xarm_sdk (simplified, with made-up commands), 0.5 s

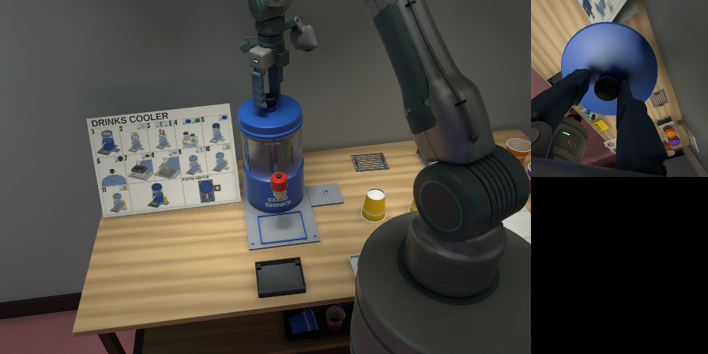R 636 106 341, 0 0 -100, 50 -86 0, 46. Base. Camera -355 441 936, 74 -22 -64, -33 -94 -6
arm.set_servo_cartesian([636.3, 105.7, 341.1, 180.0, 0.0, 30.2])
arm.set_gripper_position(431)
base.move(0.0, 0.0, 0.0)

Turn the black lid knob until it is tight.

arm.set_servo_cartesian([647.0, 123.7, 341.1, 179.9, 0.2, 93.1])
base.move(0.1, 0.0, 0.0)
